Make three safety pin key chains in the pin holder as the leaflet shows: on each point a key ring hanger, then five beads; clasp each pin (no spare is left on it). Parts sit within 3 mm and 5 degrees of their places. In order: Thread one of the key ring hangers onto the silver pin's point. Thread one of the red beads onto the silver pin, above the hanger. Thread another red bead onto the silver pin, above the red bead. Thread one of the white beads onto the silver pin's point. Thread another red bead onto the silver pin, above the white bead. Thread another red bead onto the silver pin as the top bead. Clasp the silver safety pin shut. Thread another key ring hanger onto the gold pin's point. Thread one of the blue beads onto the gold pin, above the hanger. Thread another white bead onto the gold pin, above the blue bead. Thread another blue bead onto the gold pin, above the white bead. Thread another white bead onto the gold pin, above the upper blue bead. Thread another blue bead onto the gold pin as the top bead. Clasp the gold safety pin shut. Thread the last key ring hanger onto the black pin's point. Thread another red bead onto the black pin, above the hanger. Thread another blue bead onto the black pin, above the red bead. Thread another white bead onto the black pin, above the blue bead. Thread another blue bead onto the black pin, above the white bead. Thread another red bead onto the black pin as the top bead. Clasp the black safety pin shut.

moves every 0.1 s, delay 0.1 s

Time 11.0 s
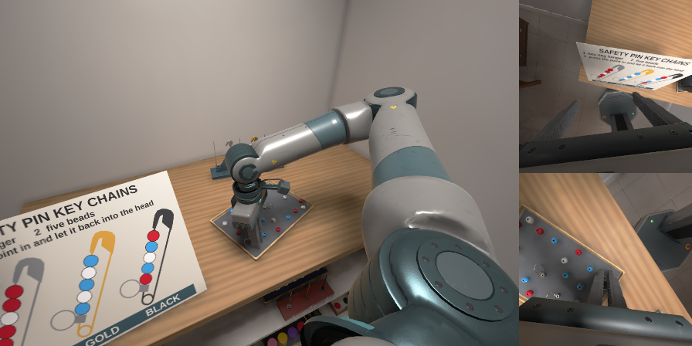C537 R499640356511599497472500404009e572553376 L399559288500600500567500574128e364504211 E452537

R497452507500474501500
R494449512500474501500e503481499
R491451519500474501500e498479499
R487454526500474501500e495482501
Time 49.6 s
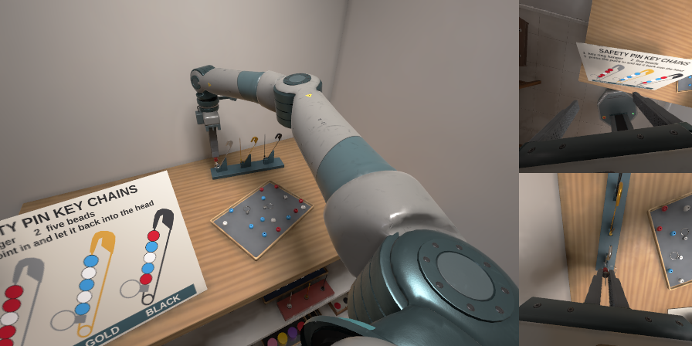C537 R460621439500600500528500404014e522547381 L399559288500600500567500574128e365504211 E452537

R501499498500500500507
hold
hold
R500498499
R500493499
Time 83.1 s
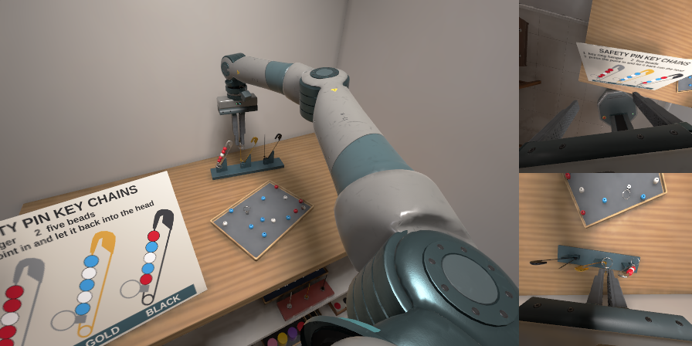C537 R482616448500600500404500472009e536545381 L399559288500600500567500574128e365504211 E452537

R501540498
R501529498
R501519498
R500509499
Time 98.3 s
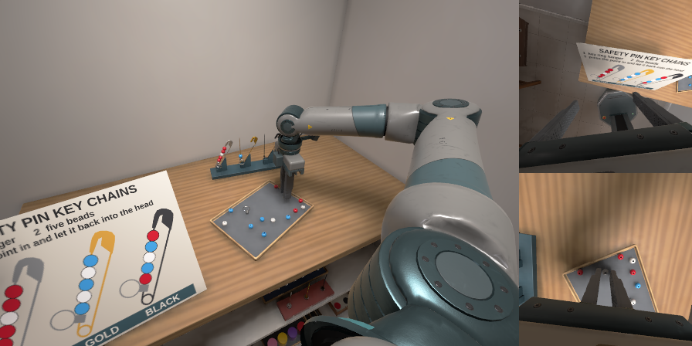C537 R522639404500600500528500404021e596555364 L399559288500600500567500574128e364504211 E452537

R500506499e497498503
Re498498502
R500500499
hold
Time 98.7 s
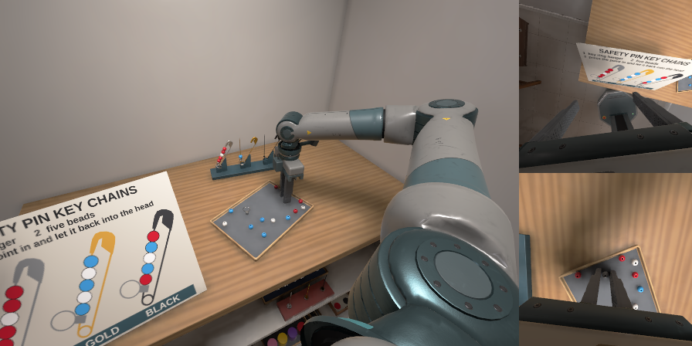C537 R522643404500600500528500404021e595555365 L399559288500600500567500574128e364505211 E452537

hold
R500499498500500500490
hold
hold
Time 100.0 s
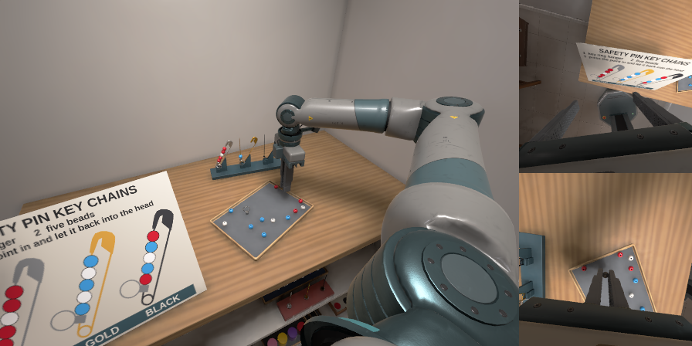C537 R521626406500600500528500404014e595553365 L399559288500600500567500574128e364504211 E452537

R472451527e464481520
R467457533e456477522
R464461536e452480522
R463464538e448479521
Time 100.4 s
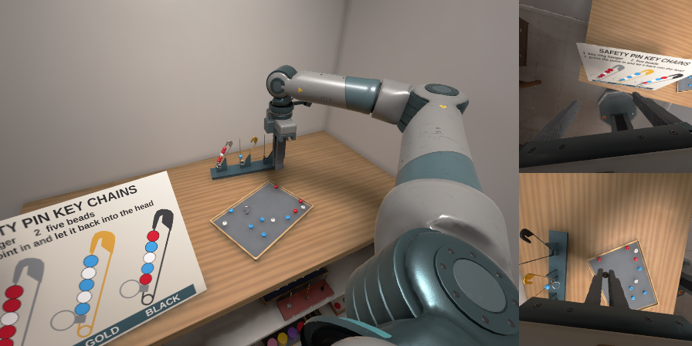C537 R514613413500600500528500404014e587548369 L399559288500600500567500574128e364504211 E452537

R462466539
R461470540
R459472541
R458476542
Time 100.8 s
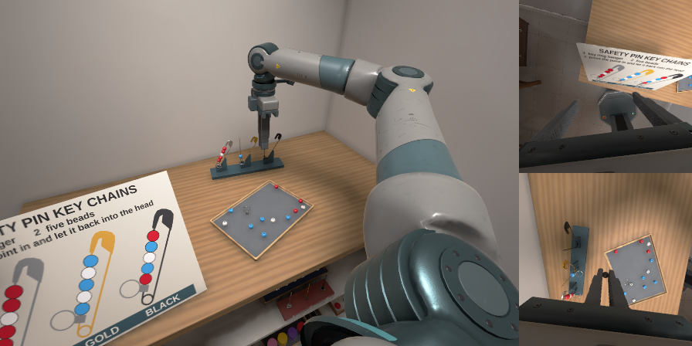C537 R502602426500600499528499404014e570542376 L399559288500600500567500574128e364504211 E452537

R458480542
R461490539
R466499534
R477508523
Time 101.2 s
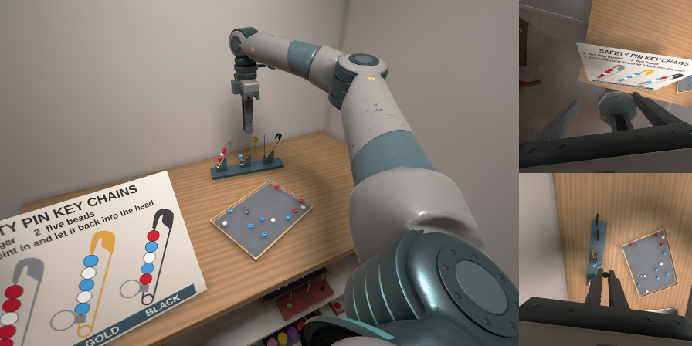C537 R487595441500600499528499404014e544537380 L399559288500600500567500574128e365504211 E452537

R487513513
R495512505
R499508501
R500503500
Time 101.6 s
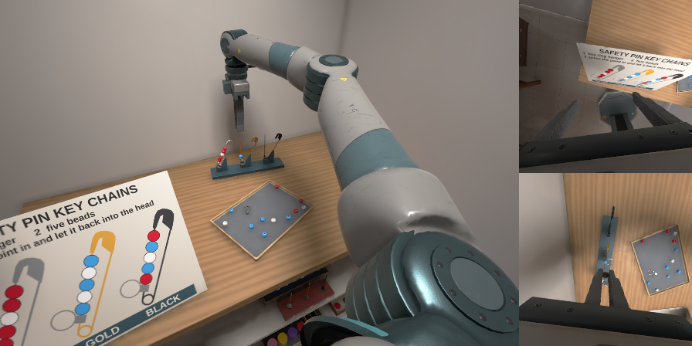C537 R483599446500600499528499404014e538539381 L399559288500600500567500574128e365504211 E452537

hold
hold
hold
hold
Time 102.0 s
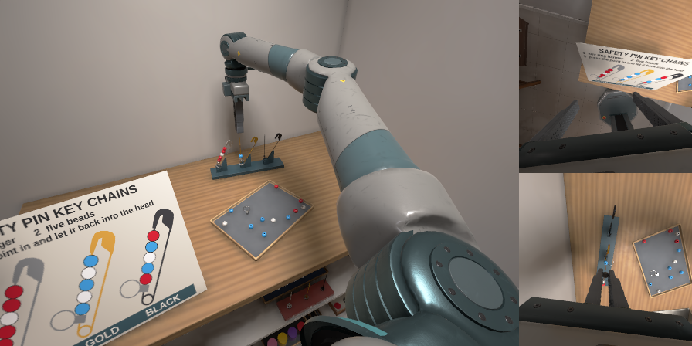C537 R483600446500600500528500404014e537539381 L399559288500600500568500574128e365504211 E452537

hold
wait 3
R501505498
R501512497
R501516497
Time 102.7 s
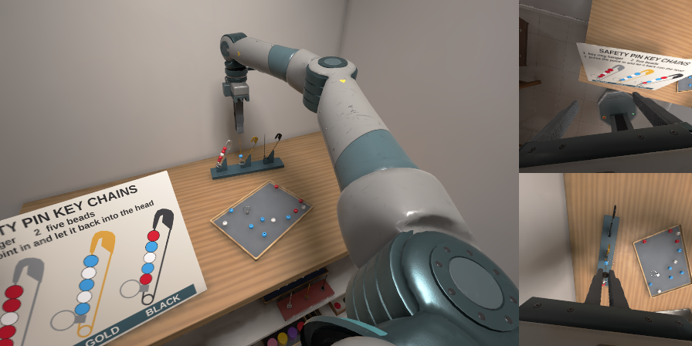C537 R483601446500600500528500404014e538540381 L399559288500600500567500574128e365504211 E452537

R500516498
R500514498
R500514498
R500518498
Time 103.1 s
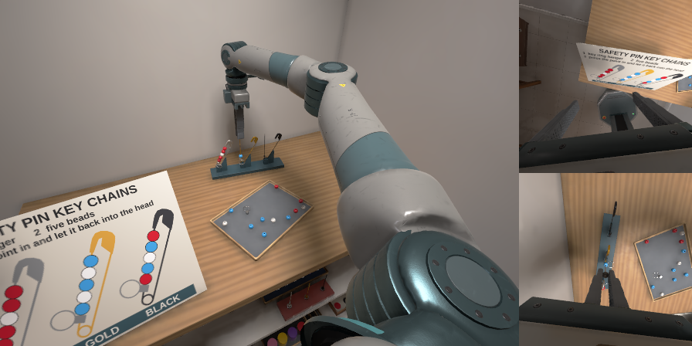C537 R483607446500600500528500404014e539542381 L399559288500600500567500574128e365504211 E452537

R500523498
R500526498
R500528498
R500528498
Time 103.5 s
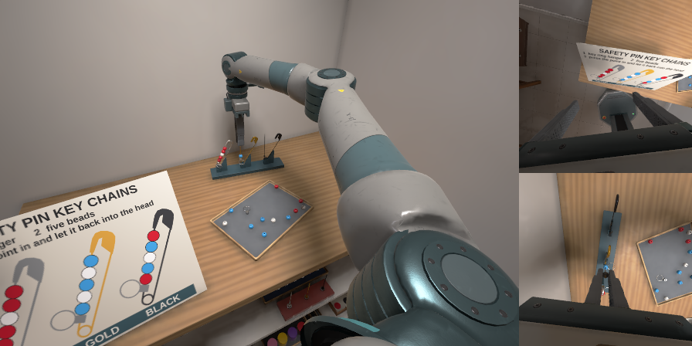C537 R483614446500600500528500404014e539545381 L399559288500600500567500574128e365504211 E452537

R500527498e495512501
R501522498e495509501
R501516498
R500508498
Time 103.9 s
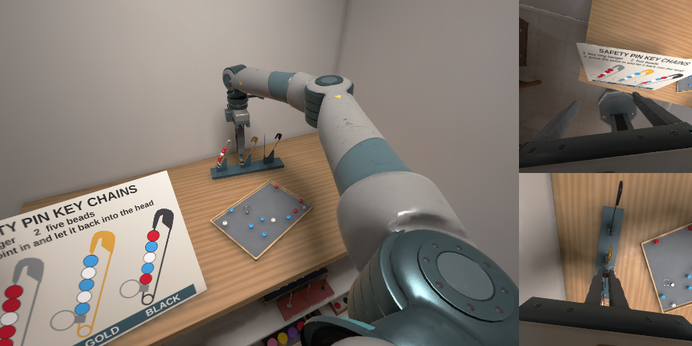C537 R483622446500600500528500404014e539549382 L399559288500600500567500574128e365504211 E452537

hold
hold
hold
R500499499500500500508
hold
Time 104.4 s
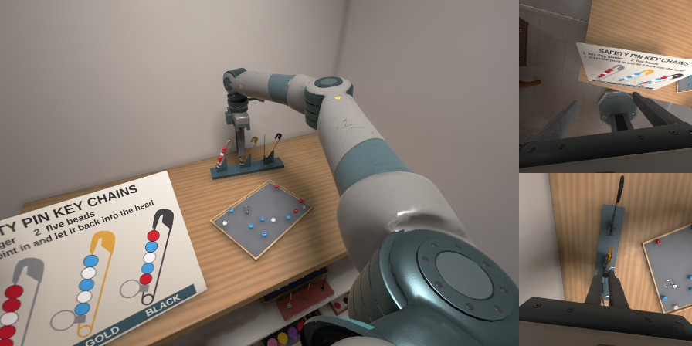C537 R483624446500600500528500404014e539550382 L399559288500600500567500574128e365504211 E452537

R500498498
hold
R500496498
R501489498
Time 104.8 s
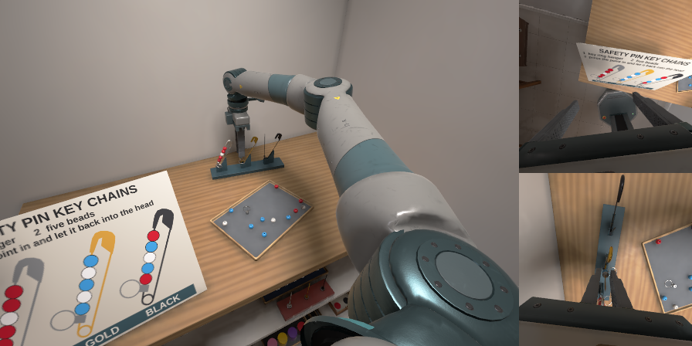C537 R483624446500600500528500404022e539550382 L399559288500600500567500574128e365504211 E452537

R501480499
R500468498
R500459498
R500453498
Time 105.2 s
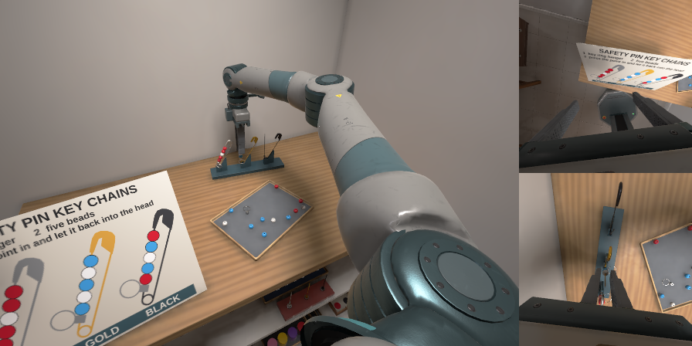C537 R483618446500600500528500404022e539546381 L399559288500600500567500574128e365504211 E452537

R501451497
R502451490
R503453479
R506467462
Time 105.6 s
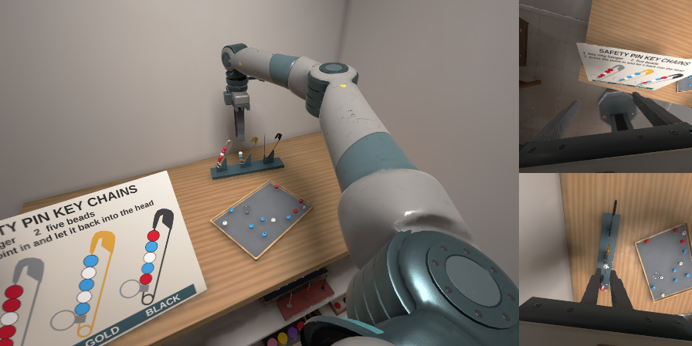C537 R483603445500600500528500404022e541540381 L399559288500600500567500574128e365504211 E452537

R509483447
R510500438e549501494
R511510434e547503493
R511517433e542507493
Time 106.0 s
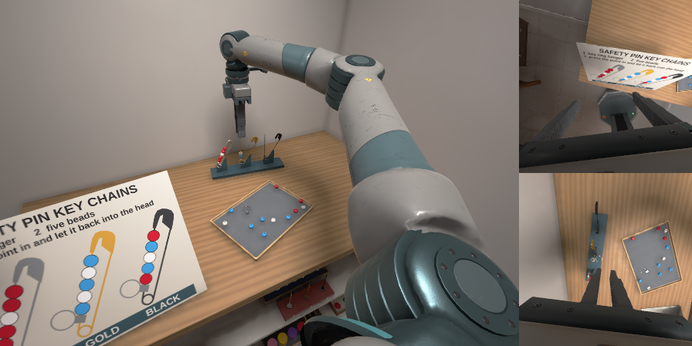C537 R485597432500600501528501404022e552538380 L399559288500600500567500574128e365504211 E452537

R510520432
R510522432
R511524433
R511526434
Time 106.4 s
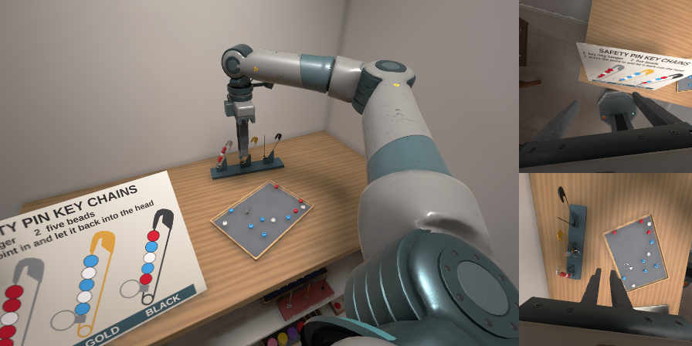C537 R488603412500600501528501404022e566541377 L399559288500600500567500574128e364504211 E452537

R510527435
R510529436
R510532438
R509538443
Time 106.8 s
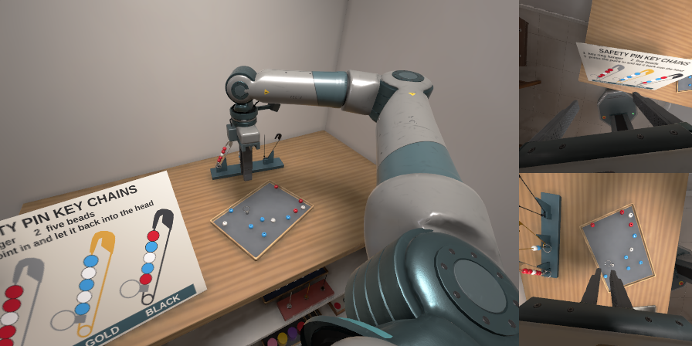C537 R491612392500600501528501404022e574545375 L399559288500600500567500574128e364504211 E452537

R508544450e507511498
R506548462
R504547474
R502538485
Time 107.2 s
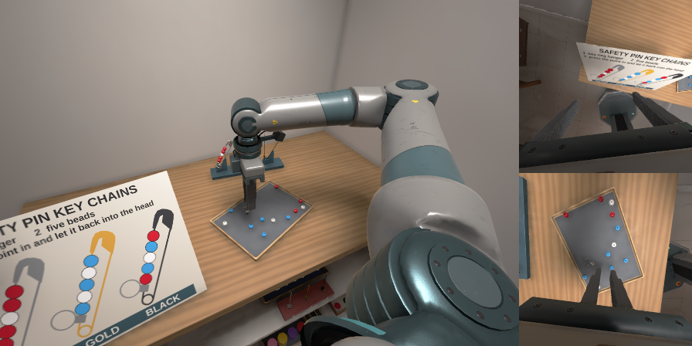C537 R493625376500600501528501404022e578549374 L399559288500600500567500574128e364504211 E452537

R501528491
R500517496
R500509497
hold
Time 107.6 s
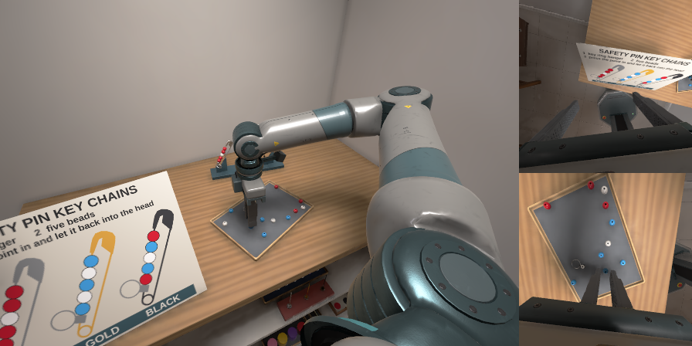C537 R494636372500600500528500404022e577552374 L399559288500600500567500574128e364504211 E452537

hold
R500499499
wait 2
R500507499
R500514499
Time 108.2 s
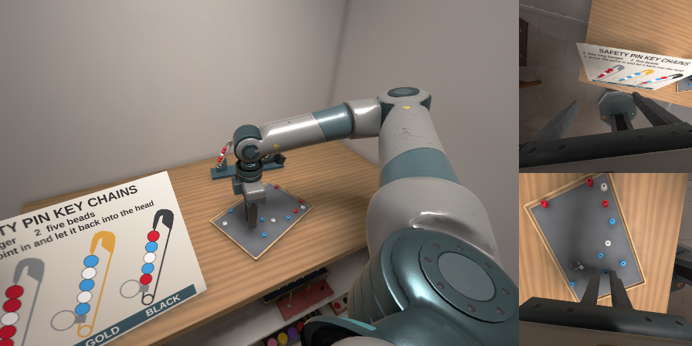C537 R494637372500600500528500404022e577553374 L399559288500600500567500574128e364504211 E452537

R500516499
R500513499
R500507499
R500503499
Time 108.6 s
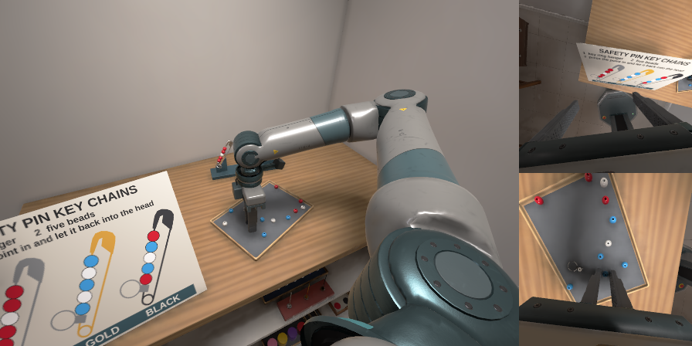C537 R494642372500600500528500404022e576554375 L399559288500600500567500574128e364504211 E452537

hold
hold
R500499499500500500490
hold
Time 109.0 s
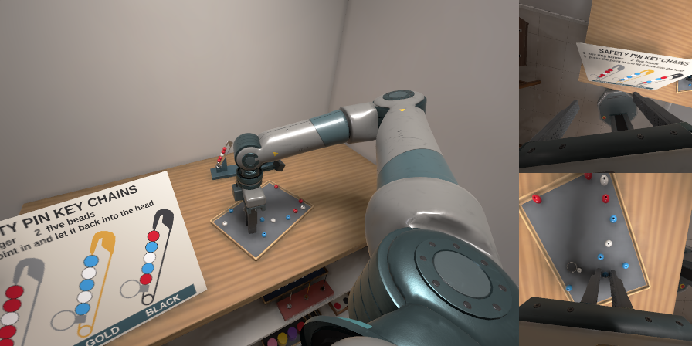C537 R494643372500600500528500404021e576554375 L399559288500600500567500574128e364504211 E452537

hold
hold
R500497498501500500497
R500489498
R500479499
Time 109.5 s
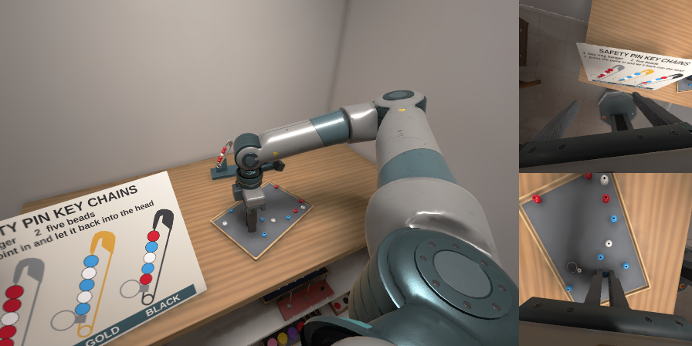C537 R494643372500600500528500404014e576554375 L399559288500600500567500574128e364504211 E452537

R500463502
R499450506e504483498
R498442514
R496441523
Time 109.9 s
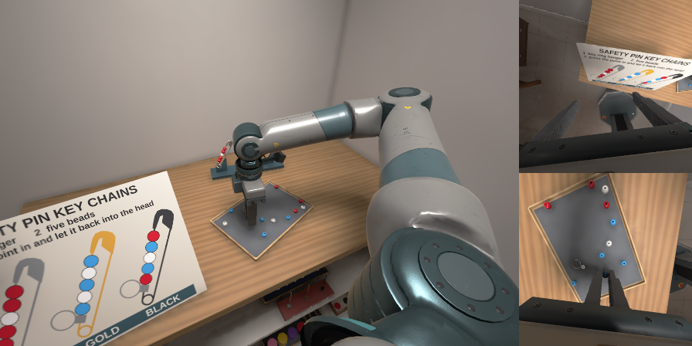C537 R494631374500600500528501404014e578550374 L399559288500600500567500574128e364504211 E452537

R494446535
R493453544
R492459552
R491464556
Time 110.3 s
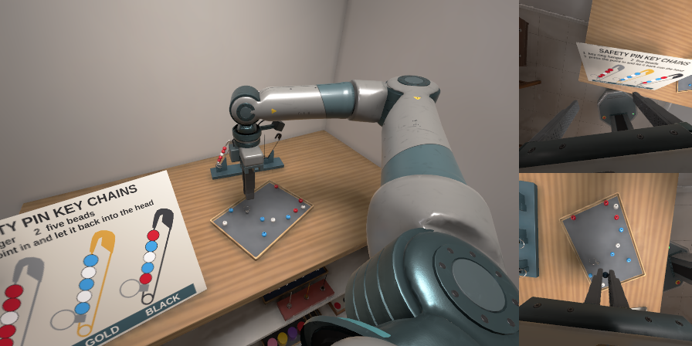C537 R492616383500600500528500404014e577546374 L399559288500600500567500574128e364504212 E452537

R491468558
R491471559e472486508
R491473561
R490474562501500500500
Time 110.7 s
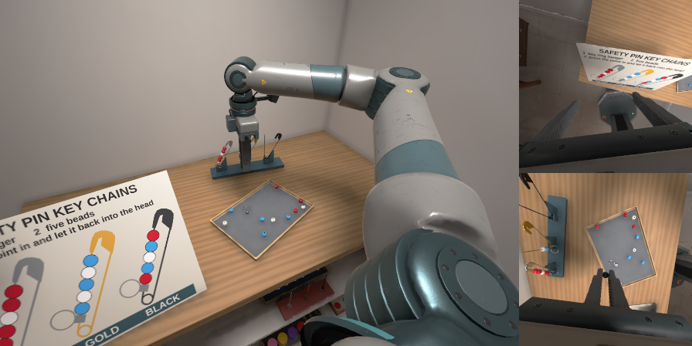C537 R489605404500600499528499404014e568541376 L399559288500600500567500574128e364504211 E452537

R490476563
R490479564
R490482564
R490486564
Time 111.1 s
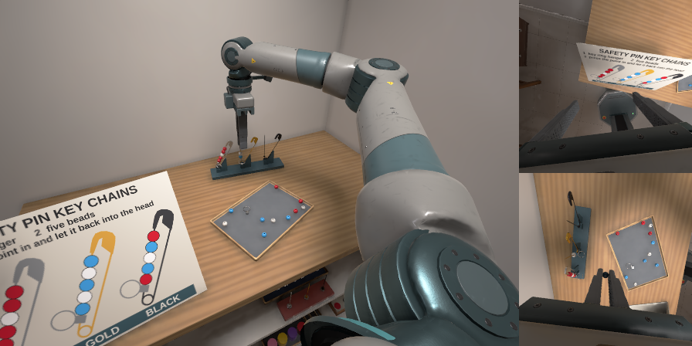C537 R486598421500600499528499404014e559539378 L399559288500600500567500574128e364504211 E452537

R491494558
R493502550
R495510534
R498514520
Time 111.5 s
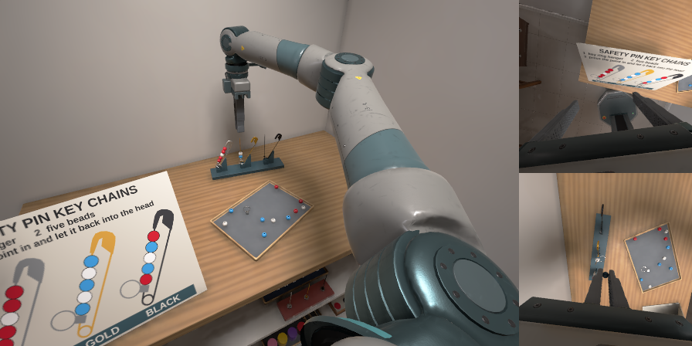C537 R483595441500600498528498404014e543537380 L399559288500600500567500574128e365504211 E452537

R499513508
R500508502
R500503500
hold
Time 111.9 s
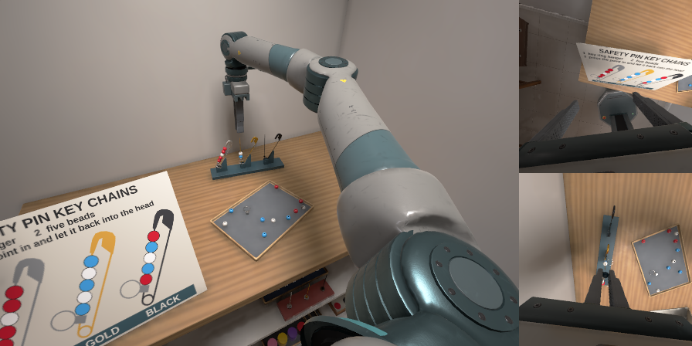C537 R483600446500600500528500404014e538539381 L399559288500600500567500574128e365504211 E452537

hold
hold
hold
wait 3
R500506498
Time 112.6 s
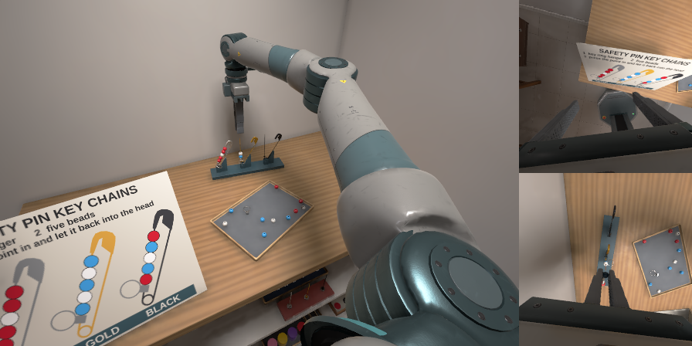C537 R483600446500600500528500404014e538539381 L399559288500600500567500574128e365504211 E452537

R500512498
R500516498
R500515498
R500513498
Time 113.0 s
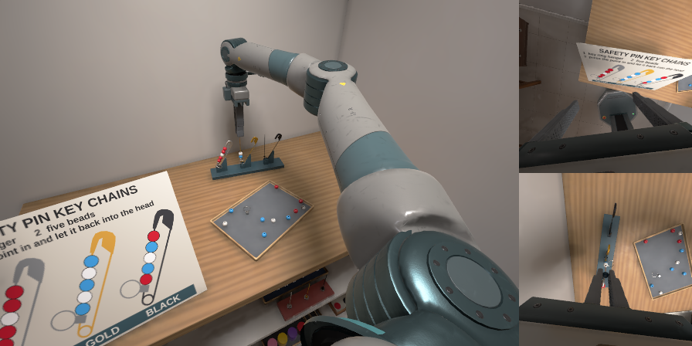C537 R483604446500600500528500404014e538541381 L399559288500600500567500574128e365504211 E452537

R500514498
R500519498
R500526498
R501530498
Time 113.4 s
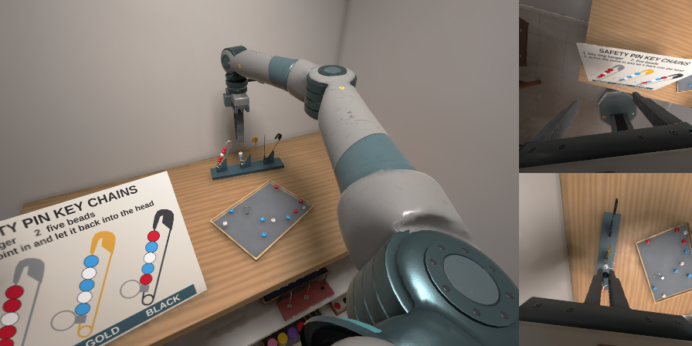C537 R483609446500600500528500404014e539543381 L399559288500600500567500574128e365504211 E452537

R501531498e497513501
R501525498e496510501
R500518498
R500509498
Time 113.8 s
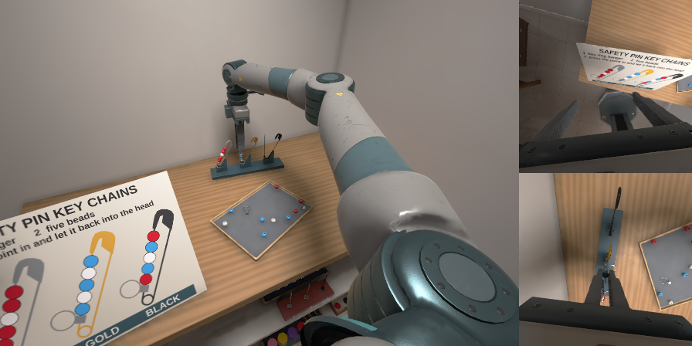C537 R483620446500600500528500404014e539547382 L399559288500600500567500574128e365504211 E452537

hold
hold
hold
R500499498500500500507
hold
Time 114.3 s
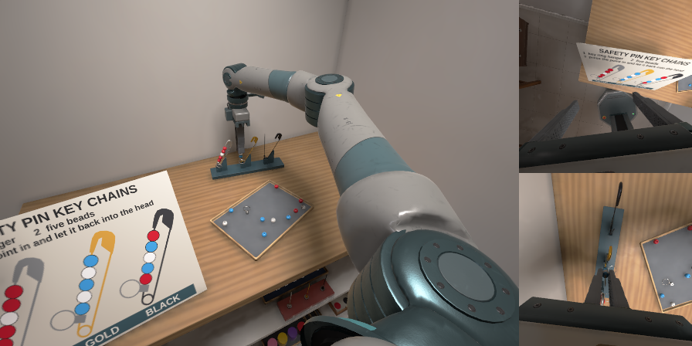C537 R483621446500600500528500404014e539548382 L399559288500600500567500574128e365504211 E452537

R500498498
hold
R501496498
R501489498
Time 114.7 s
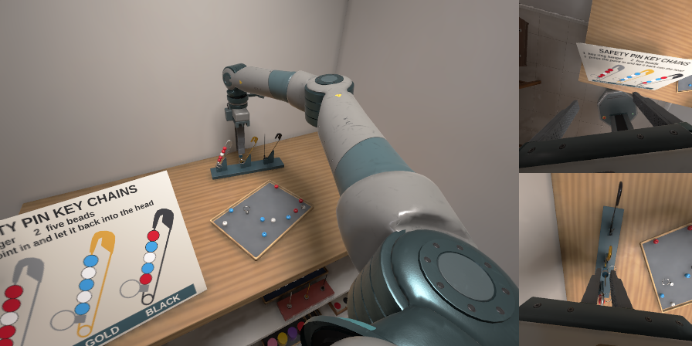C537 R483621446500600500528500404021e539548382 L399559288500600500567500574128e365504211 E452537

R501480499
R500471499
R500466498
R500463498
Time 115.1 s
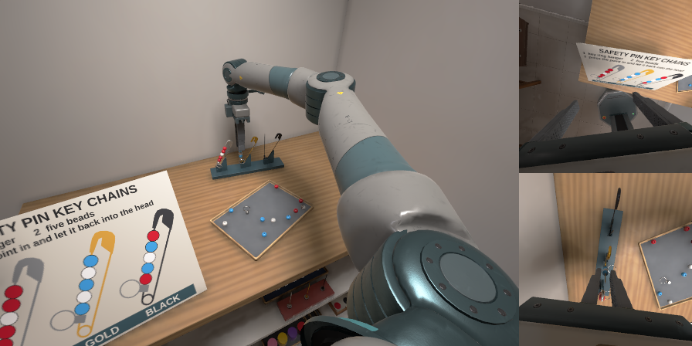C537 R483616446500600500528500404021e539546381 L399559288500600500567500574128e365504211 E452537

R500462497
R502459493
R505459485
R512468470
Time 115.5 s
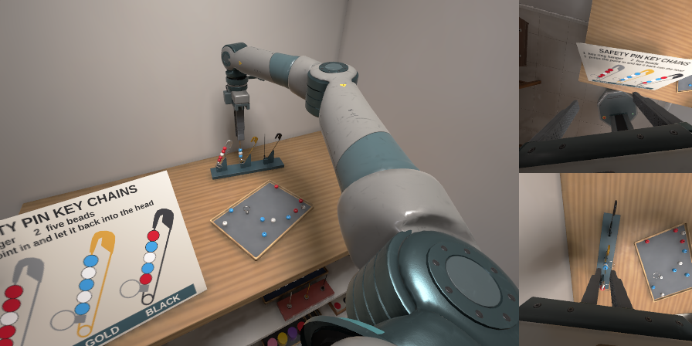C537 R483605446500600500528500404021e539541381 L399559288500600500567500574128e365504211 E452537

R519482454
R525497443
R527508438e560507491
R527515436e557510489
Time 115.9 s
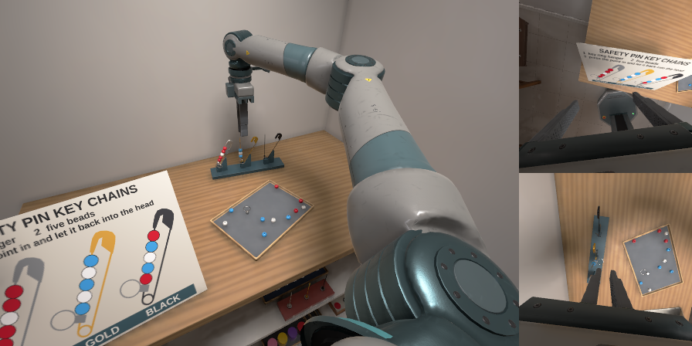C537 R488597432500600501528501404021e558539379 L399559288500600500567500574128e365504211 E452537

R526520436e551510488
R525522436
R525524437
R525526438
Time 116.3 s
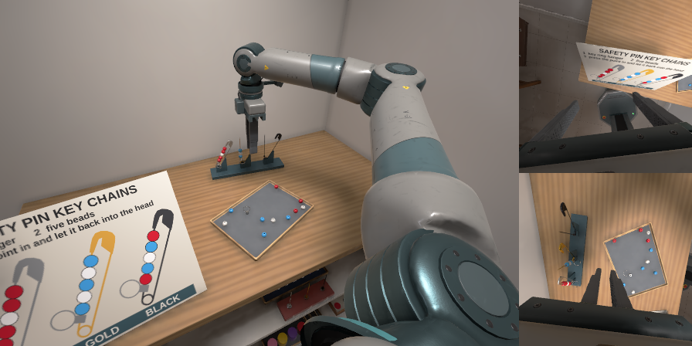C537 R495603415500600501528501404021e571542376 L399559288500600500567500574128e364504211 E452537

R526528439
R525530440
R524532442
R522538446
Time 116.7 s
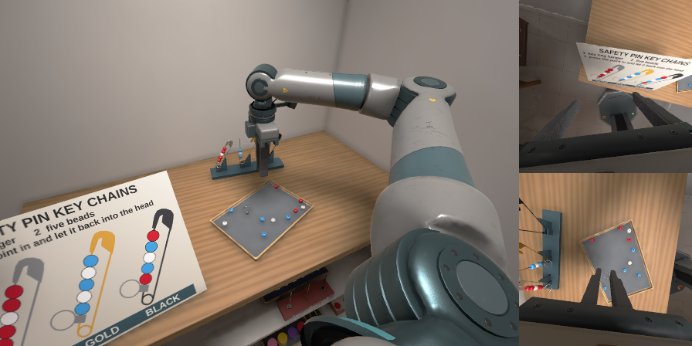C537 R504613394500600501528501404021e587548369 L399559288500600500567500574128e364504211 E452537

R519545452
R514548464
R509546476
R505538486
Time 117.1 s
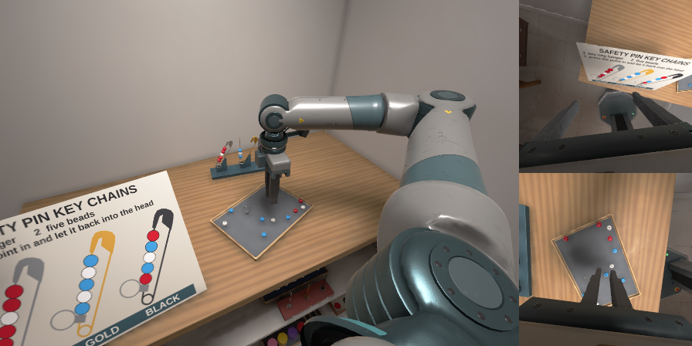C537 R510627381500600501528501404021e593553366 L399559288500600500567500574128e364504212 E452537

R503528492
R501517496
R501509498
hold
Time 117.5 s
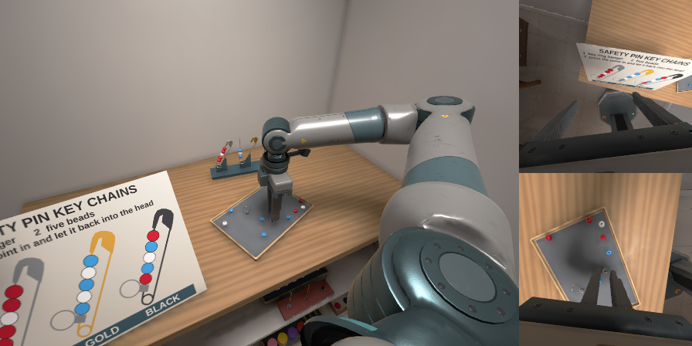C537 R511636378500600500528500404021e594554366 L399559288500600500567500574128e364504211 E452537

hold
hold
R500499499
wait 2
R500506499
R500513500
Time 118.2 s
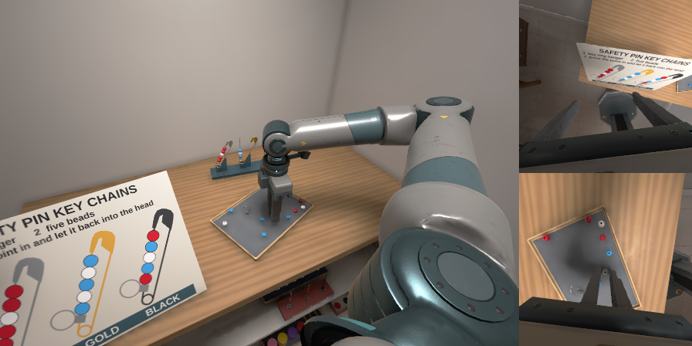C537 R511637378500600500528500404021e594555366 L399559288500600500567500574128e364504211 E452537

R500516500
R500513500
R500507499
hold
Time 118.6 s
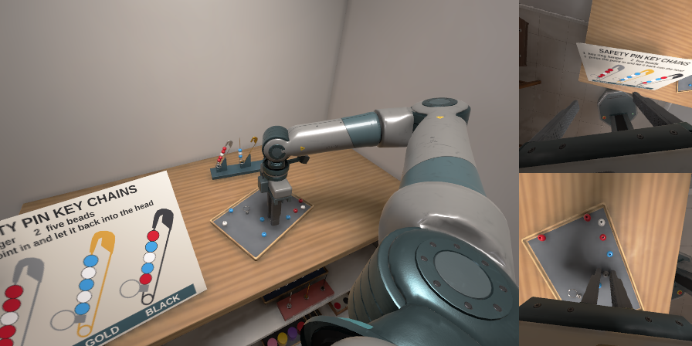C537 R511642379500600500528500404021e593555366 L399559288500600500567500574128e364504211 E452537

hold
hold
R500499498500500500490
hold
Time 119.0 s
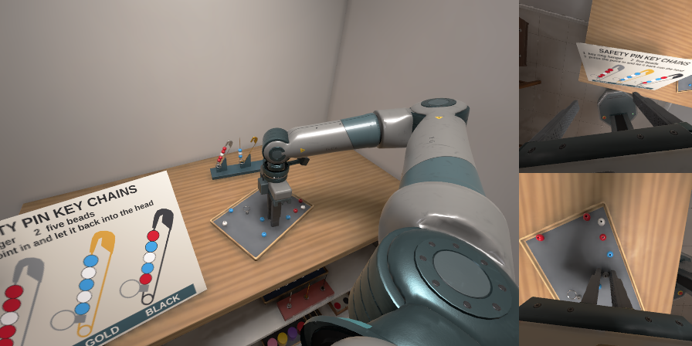C537 R511642379500600500528500404017e593556366 L399559288500600500567500574128e364504211 E452537

R500498499
R500490499
R500479499
R499463501
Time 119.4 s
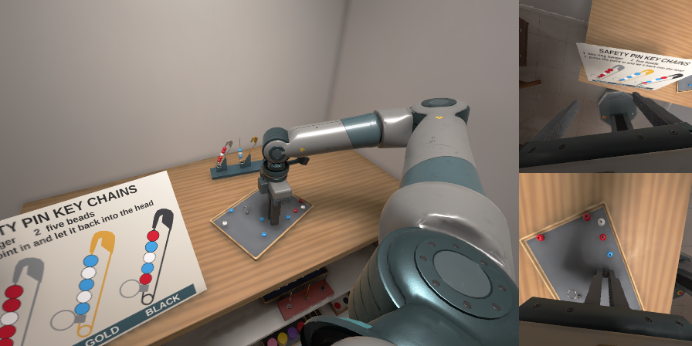C537 R511641378500600500528500404014e593555366 L399559288500600500567500574128e364504211 E452537

R498450505e501489500 Le500501502
R494442513e496487503
R491441521e489484506
R486446531
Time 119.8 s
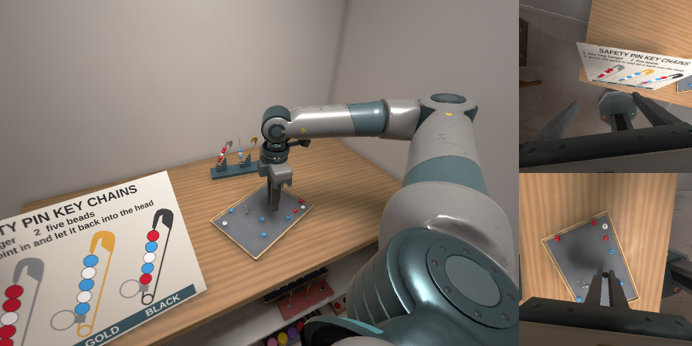C537 R510626381500600500528500404014e594553366 L399559288500600500567500574128e364504211 E452537

R482453540
R479460547
R478464552
R478468554501500500500
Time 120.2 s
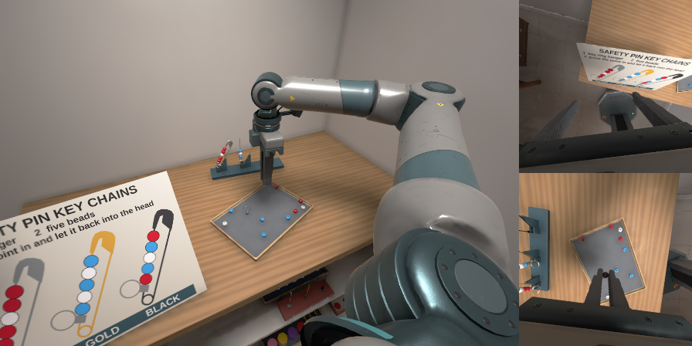C537 R503611396500600499528499404014e584547371 L399559288500600500567500574128e364505211 E452537

R477470555
R476472555e456481515
R476474556
R475476558
